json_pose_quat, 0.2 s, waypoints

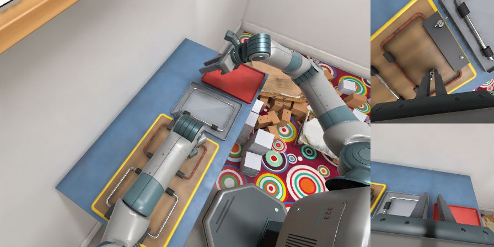R 667 -391 128, 67 3 -74, 4 -100 0, 34. L 533 -34 26, 0 0 -100, -42 -91 0, 13. Camera 442 141 735, 22 -38 -90, -84 -55 3
{"right": {"position": [0.667, -0.391, 0.128], "rotation": [0.009, -0.932, -0.020, -0.362], "gripper": 0.034}, "left": {"position": [0.533, -0.034, 0.026], "rotation": [0.001, 0.976, -0.217, 0.000], "gripper": 0.013}}

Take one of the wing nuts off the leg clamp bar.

{"right": {"position": [0.667, -0.390, 0.128]}, "left": {"position": [0.532, -0.033, 0.023], "gripper": 0.000}}
